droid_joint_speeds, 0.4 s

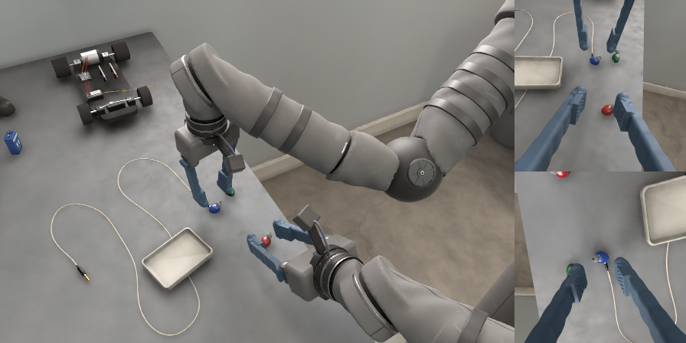R joints 53 -12 47 84 73 148 153, 565 -414 51, -1 -1 -100, 99 14 -1, 36. L joints 70 6 -92 73 112 -31 147, 541 -263 72, 6 -85 -52, -100 -6 -2, 36. Camera 801 93 711, -37 -56 -74, -85 53 2

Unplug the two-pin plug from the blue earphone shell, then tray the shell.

[-0.02, 0.00, -0.02, 0.00, 0.03, 0.00, 0.05, 0.71, -0.02, -0.01, 0.00, -0.01, -0.02, 0.04, 0.02, 0.71]
